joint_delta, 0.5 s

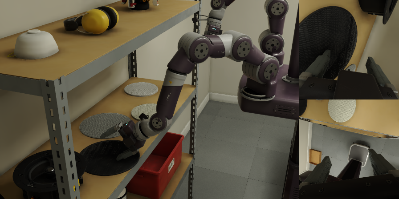R joints -13 -1 -4 135 26 40 152, 333 -62 272, 14 32 -94, 39 -89 -24, 94. L joints 47 52 20 88 -49 -42 107, 522 523 57, 82 14 -56, 55 9 83, 93. Torso joints 920. Camera -49 1460 741, 37 -83 -42, -92 -40 -2

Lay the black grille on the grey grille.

R499501500499499500502500 L536475523541486472471501
